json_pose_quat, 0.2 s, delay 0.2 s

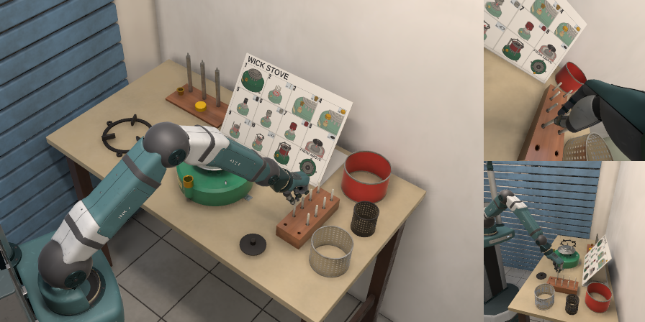R 723 62 120, 6 0 -100, 100 7 6, 0, tips 15 38 124, 16 55 126, 6 43 68. Base. Camera -6 -870 1427, 36 61 -70, 86 -51 0
{"arm": {"position": [0.723, 0.062, 0.120], "rotation": [0.022, 0.681, 0.731, 0.022], "gripper": 0.000, "thumb": [0.015, 0.038, 0.124], "index": [0.016, 0.055, 0.126], "middle": [0.006, 0.043, 0.068]}, "base": [0.000, 0.000, 0.000]}

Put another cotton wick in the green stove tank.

{"arm": {"position": [0.714, 0.094, 0.160], "rotation": [0.021, 0.663, 0.748, 0.023], "thumb": [0.016, 0.044, 0.123], "index": [0.017, 0.050, 0.124], "middle": [0.006, 0.044, 0.067]}}
